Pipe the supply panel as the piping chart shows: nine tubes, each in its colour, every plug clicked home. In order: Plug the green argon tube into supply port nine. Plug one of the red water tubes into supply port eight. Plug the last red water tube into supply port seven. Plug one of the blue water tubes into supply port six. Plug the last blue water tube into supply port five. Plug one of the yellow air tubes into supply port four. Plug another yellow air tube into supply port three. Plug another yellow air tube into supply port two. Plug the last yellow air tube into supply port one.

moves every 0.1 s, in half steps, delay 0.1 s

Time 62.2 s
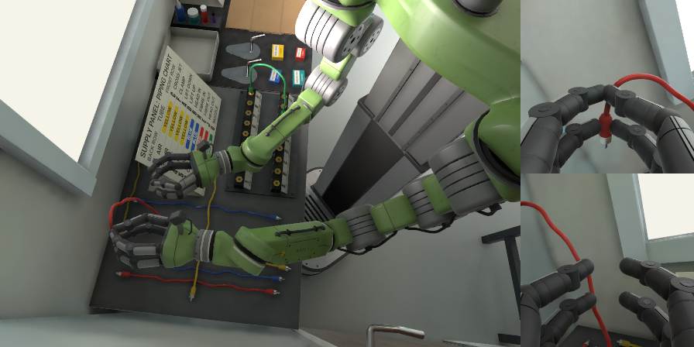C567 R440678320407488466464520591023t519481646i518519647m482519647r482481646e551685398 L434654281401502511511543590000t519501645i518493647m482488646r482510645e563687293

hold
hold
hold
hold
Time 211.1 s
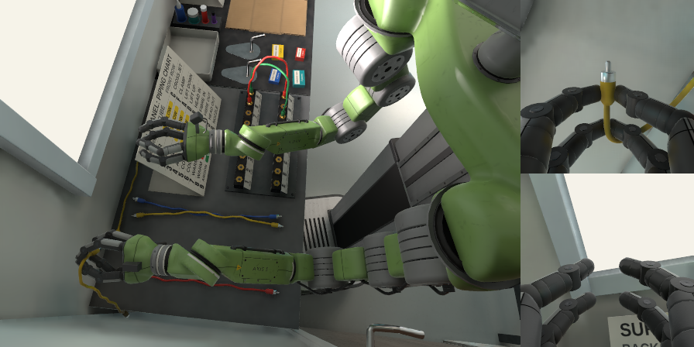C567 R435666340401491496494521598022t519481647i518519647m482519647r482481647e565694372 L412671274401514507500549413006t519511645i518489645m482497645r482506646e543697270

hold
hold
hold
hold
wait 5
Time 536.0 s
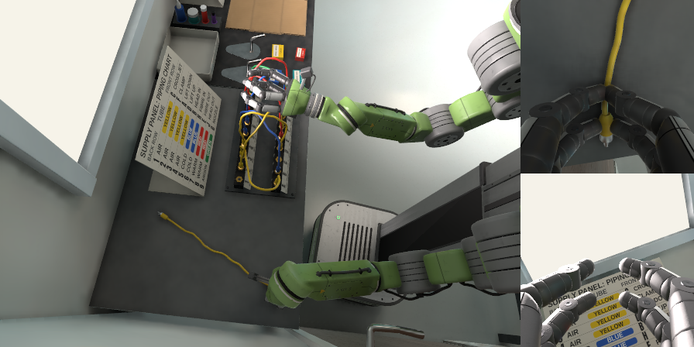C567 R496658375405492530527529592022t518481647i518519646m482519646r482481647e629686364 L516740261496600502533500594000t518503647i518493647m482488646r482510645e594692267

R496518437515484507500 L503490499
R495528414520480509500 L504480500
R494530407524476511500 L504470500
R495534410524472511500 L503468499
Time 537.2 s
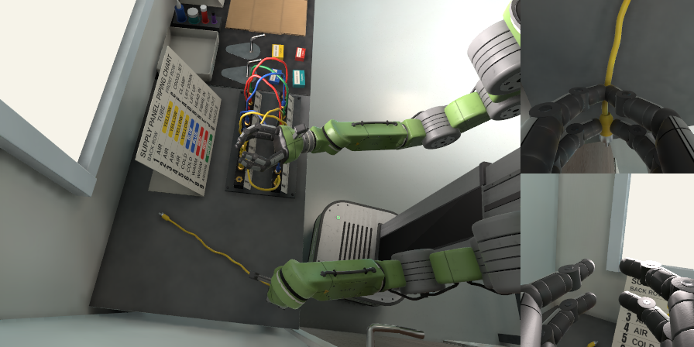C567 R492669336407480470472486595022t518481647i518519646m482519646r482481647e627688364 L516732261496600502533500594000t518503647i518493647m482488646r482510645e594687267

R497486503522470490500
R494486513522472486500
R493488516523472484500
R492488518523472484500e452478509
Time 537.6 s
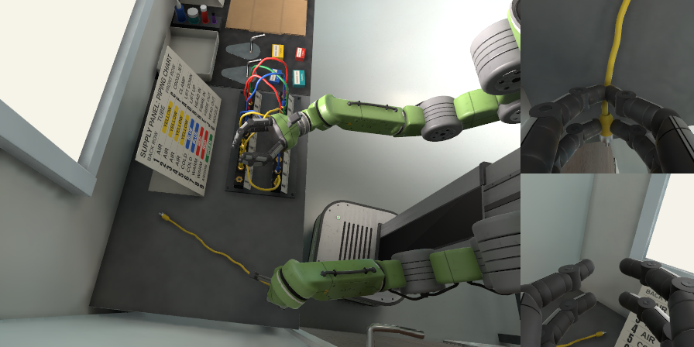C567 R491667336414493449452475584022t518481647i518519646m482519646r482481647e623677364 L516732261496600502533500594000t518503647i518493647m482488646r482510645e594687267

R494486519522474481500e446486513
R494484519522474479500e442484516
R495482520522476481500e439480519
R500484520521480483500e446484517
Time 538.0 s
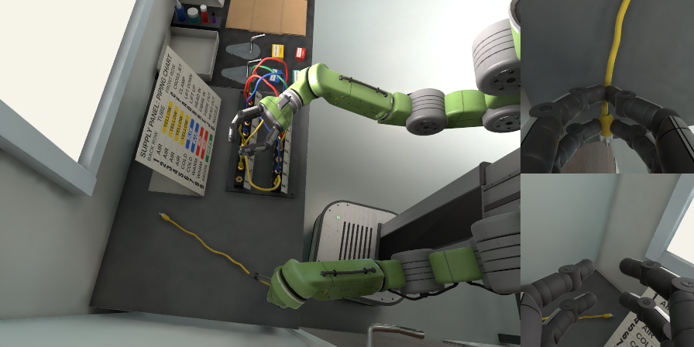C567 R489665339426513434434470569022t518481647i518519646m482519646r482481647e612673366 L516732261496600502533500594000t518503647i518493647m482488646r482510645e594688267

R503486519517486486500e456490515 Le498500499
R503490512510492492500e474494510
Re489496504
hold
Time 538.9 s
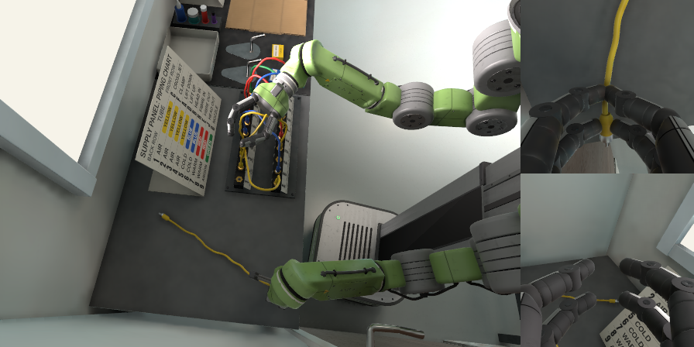C567 R489664342433525430426470560022t518481647i518519646m482519646r482481647e603670369 L516732261496600502533500594000t518503647i518493647m482488646r482510646e594688267

L501500503 B501499502
L501500503500502500500 B501498504
L499498502 B501497505
L500498504500502500500 B502497506
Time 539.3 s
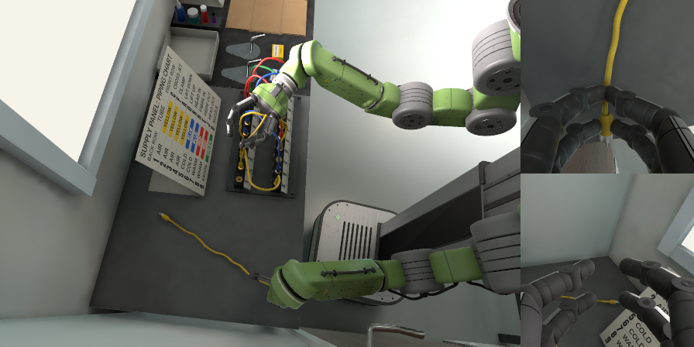C567 R489664342434525429425470559022t518481647i518519646m482519646r482481647e603670370 L517732261496600502533500594000t518502647i518493647m482488646r482510646e594688268

L500498504500504500500 B503496507
L500500504 B503496508
L497498505500504500500 B503495510
L497498505500504500500 B503495511
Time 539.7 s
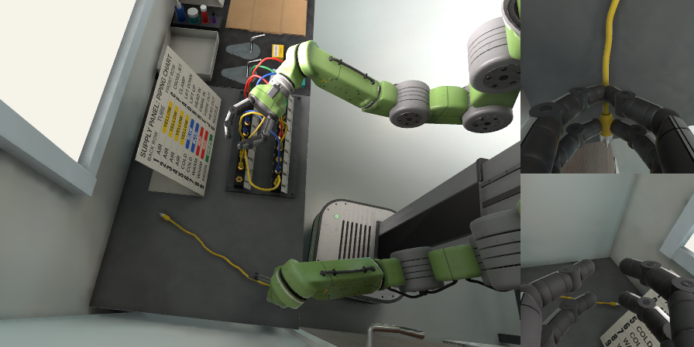C567 R488664341436525428424470557022t518481647i518519646m482519646r482481647e601670371 L516732261496600502533500594000t518502646i518493647m482489646r482510646e593688268

L496498507500506500500 B503494512
L498498508500506500500 B504493513
L498498508500506500500 B505493514
L495498509500506500500 B505493515
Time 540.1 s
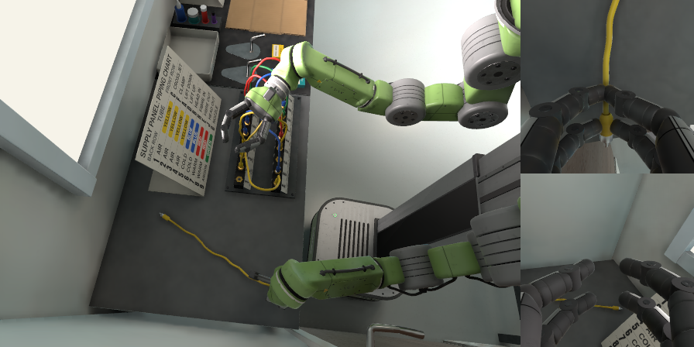C567 R486664338438525425422470555022t518481647i518519646m482519646r482481647e598670372 L517732261496600502533500594000t518502646i518493647m482489646r482510646e593688270

L495500509500506500500 B505492516
L496500507500506500500 B505491517
L497498510500506500500 B505491518
L496496511499508502500 B506491519
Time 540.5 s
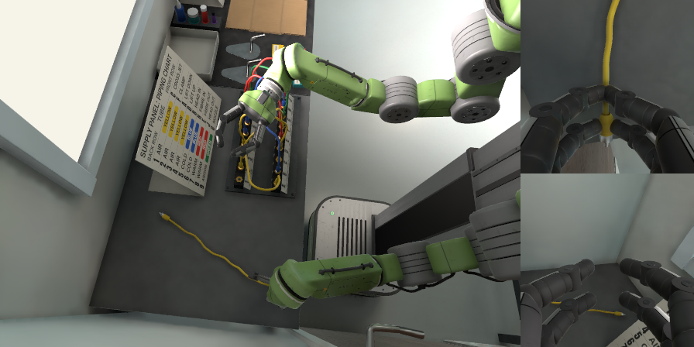C567 R483664335442525423419470551022t518481647i518519646m482519646r482481647e594670374 L516732261497600502533500594000t518502646i518493647m482489646r482510646e593688272

L496498511499508502500 B506490519
L494498510500508500500 B507489520
L492498512502508501500 B507489521
L494498513502510501500 B507489522
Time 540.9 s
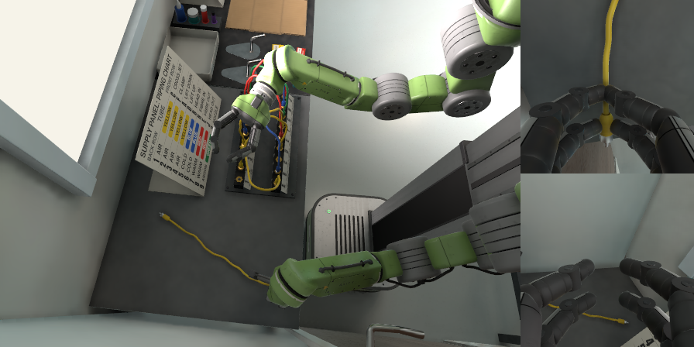C567 R481664331446525419417470546022t518481647i518519646m482519646r482481647e589670377 L516732261496600501533500594000t518502646i518493647m482489646r482510646e592688274

L496500512500510500500 B507489523
L496498512500508500500 B507489523
L494498511500508500500 B507488523
L493500512500510500500 B507488524
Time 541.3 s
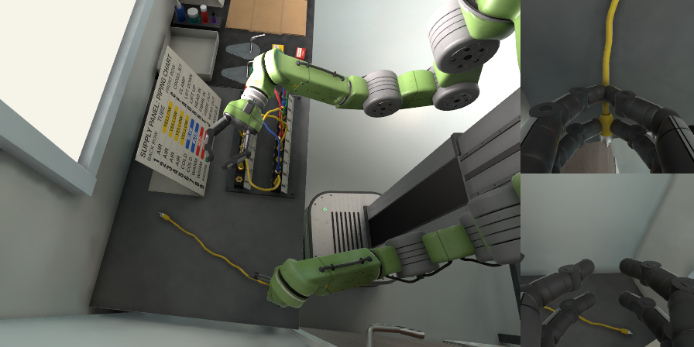C567 R478664326452525416414470541022t518481647i518519646m482519646r482481647e583670379 L516732262496600502533500594000t518502646i518493647m482489646r482510646e592688277

L493500515500510500500 B508488525
L493498515500510500500 B508488525
L492498512500510500500 B508487525
L494500513500510500500 B508487526
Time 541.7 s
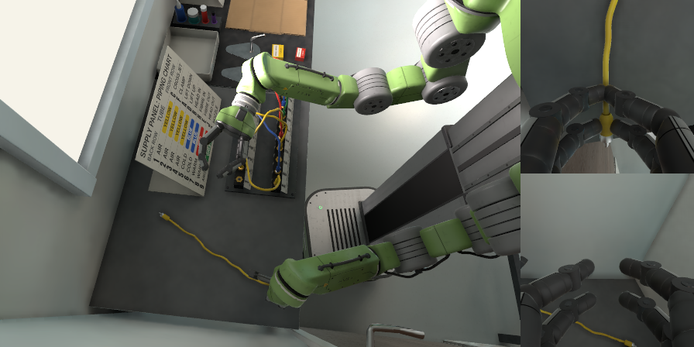C567 R475664321458525413411470534022t518481647i518519646m482519646r482481647e576670381 L516732262496600502533500594000t518502646i518493647m482489646r482510646e591687280

L495498514500510500500 B509487526
L495498514500510500500 B508487526
L492498514501512501500 B508487526
L491500514501512501500 B508487526
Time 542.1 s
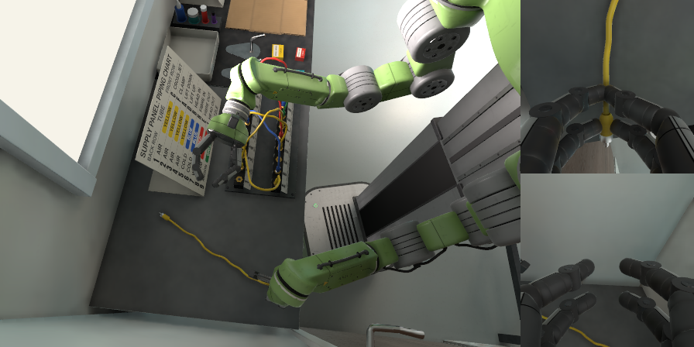C567 R473664315465525410409470527022t518481647i518519646m482519646r482481647e569670382 L517732262496600501533500594000t518502646i518493647m482489646r482510646e590687283

L494498514500510500500 B508487525
L494500514500510500500 B508487526
L493498514500510500500 B508487526
L493498514500510500500 B508487526
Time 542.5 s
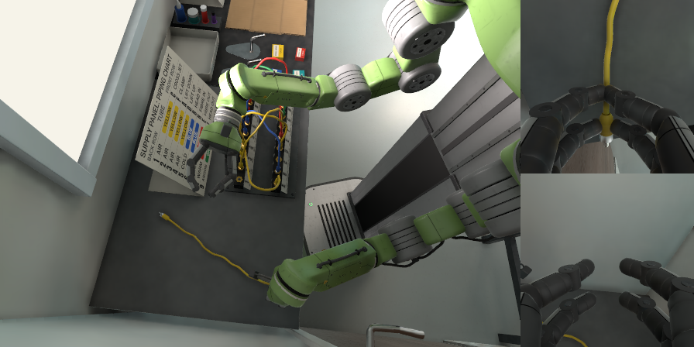C567 R471664309472525407407470520022t518481647i518519646m482519646r482481647e562670383 L517732262496600502534500594000t518502646i518493647m482489646r482510646e589687286

L493498513498510501500 B508487525
L493498513498510501500 B508488525
L492498513500510500500 B508488524
L495500513503510500500 B508488524
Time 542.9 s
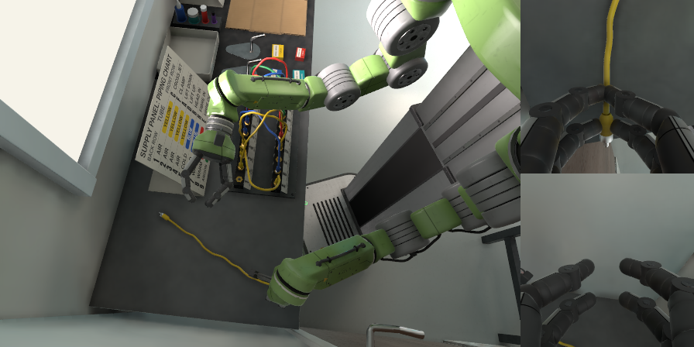C567 R470664303479525406406470513022t518481647i518519646m482519646r482481647e555670384 L516732262496600501533500594000t518502646i518493647m482489646r482510646e588687289

L495500513501510502500 B508488523
L494498513500508500500 B507488523
L494498513500508500500 B507489522
L496498512500508500500 B507489522
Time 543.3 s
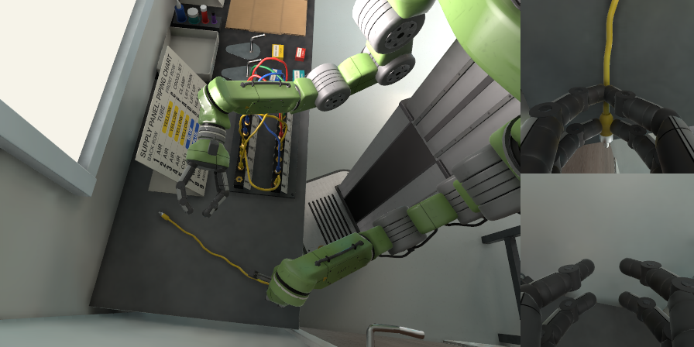C567 R469664297485525404405470507022t518481647i518519646m482519646r482481647e548670384 L516732262496600502533500594000t518502646i518493647m482489646r482510646e587687292

L494498510500508500500 B507490521
L494500510500508500500 B506490521
L495500512500508500500 B506490519
L497498511500508500500 B506490519
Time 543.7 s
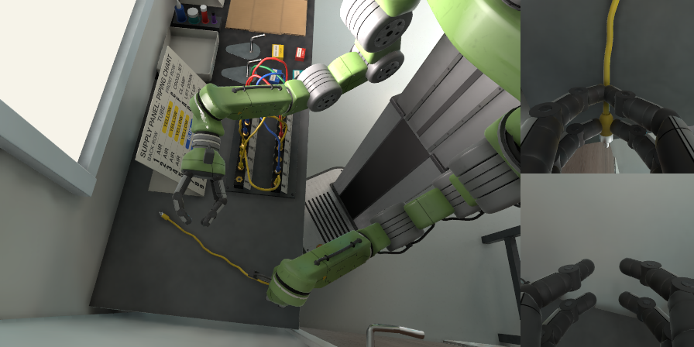C567 R468664292491525404405470501022t518481647i518519646m482519646r482481647e542670383 L516732262496600502533500594000t518502646i518493647m482489646r482510646e586687294

L497498511500508500500 B506491518
L496498509500506500500 B505492517
L495500509501506502500 B505492515
L497498508501506502500 B504492515
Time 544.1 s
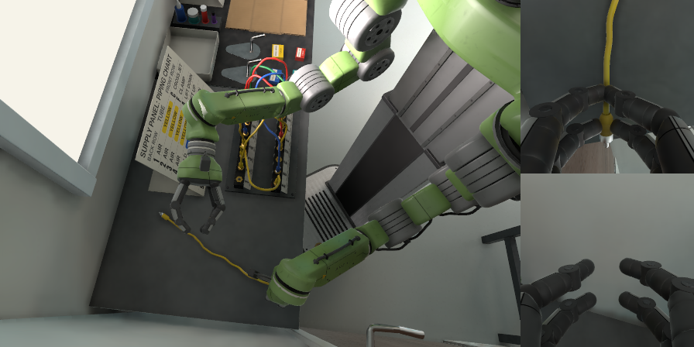C567 R468664287496525403405470496022t518481647i518519646m482519646r482481647e537670383 L516732262496600501533500594000t518502646i518493647m482489646r482510646e585687296

L499500507500506500500 B504493514
L497498508500506500500 B504494513
L497498508500504500500 B504494511
L498498505500504500500 B503495510
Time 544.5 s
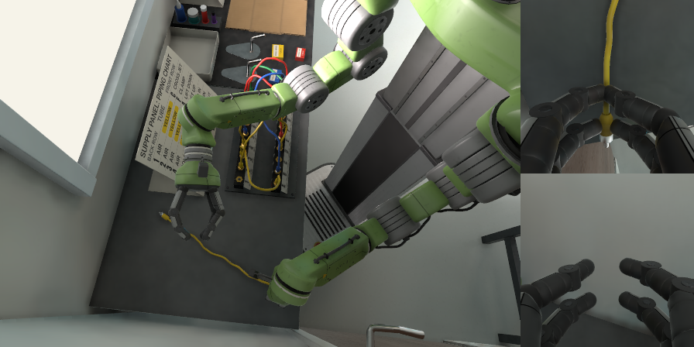C567 R468664284500525403405470492022t518481647i518519646m482519646r482481647e533670382 L516732262496600502534500594000t518502646i518493647m482489646r482510646e584687298

L498500505500504500500 B503496509
L500498504 B503496508
L501498504500502500500 B502496507
L500498504 B501497506
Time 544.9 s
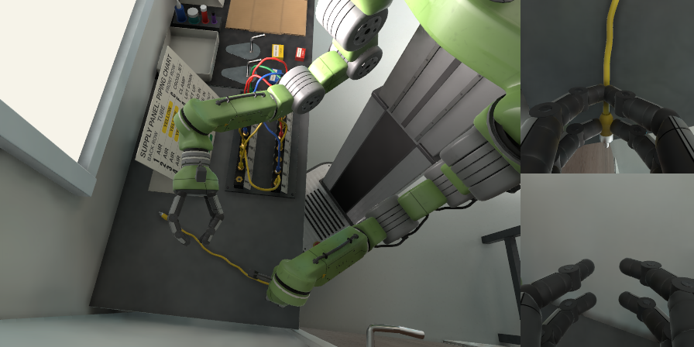C567 R468664282502525403405470490022t518481647i518519646m482519646r482481647e530670381 L516732262496600502533500594000t518502646i518493647m482489646r482510646e584687299

L500500504500502500500 B501498505
B501498503
B501499502
L501498502
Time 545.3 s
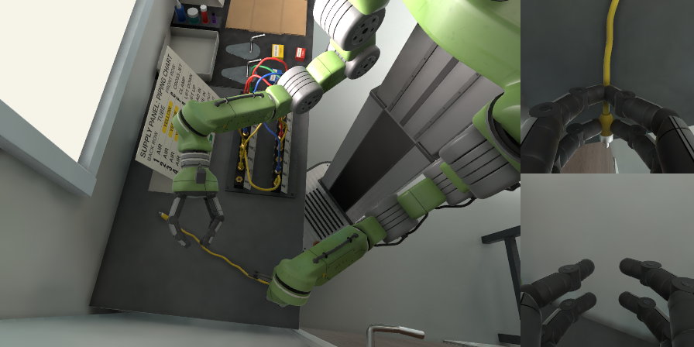C567 R468664281503525403405470489022t518481647i518519646m482519646r482481647e529670381 L516732262496600502533500594000t518502646i518493647m482489646r482510646e583687299

hold
hold
hold
R496510512510494503500
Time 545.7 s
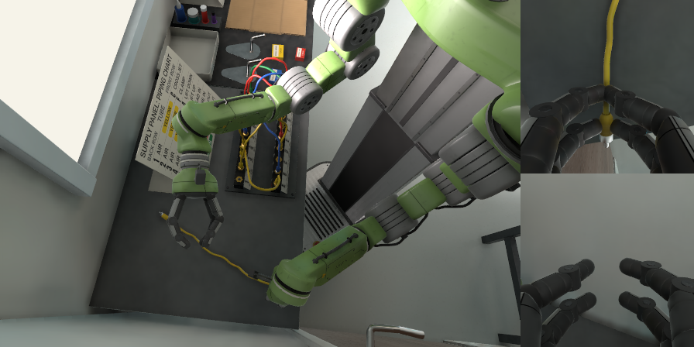C567 R468664281504525403405470489022t518481647i518519646m482519646r482481647e529670381 L516732262496600502533500594000t518502646i518493647m482489646r482510646e583687299

R486524524519490506500
R478534534526486507500
R475540537531484508500
R472542540533484509500
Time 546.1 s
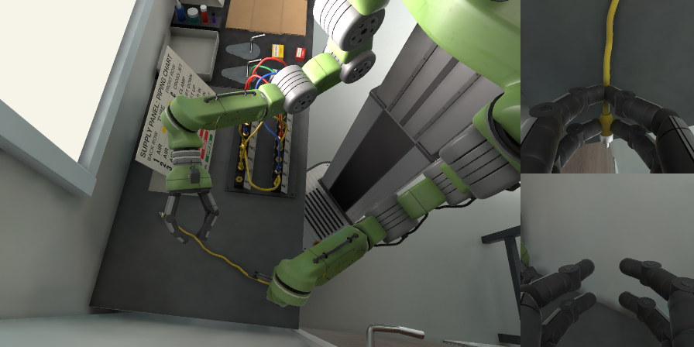C567 R465670286510538408408468477022t518481647i518519646m482519646r482481647e525668380 L516732262496600502533500594000t518502646i518493647m482489646r482510646e583687299

R470544541534484511500
R471546536534484511500
R469550533534484511500
R469554531533484509500
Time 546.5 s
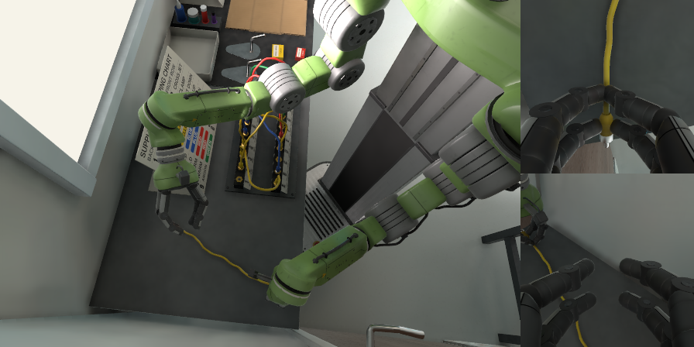C567 R459680294516560421414469459022t518481647i518519646m482519646r482481647e516663377 L516732262496600502533500594000t518502646i518493647m482489646r482510646e583687299

R468554529532484512500
R467556527532484512500
R467558525532484512500
R466558523533484514500
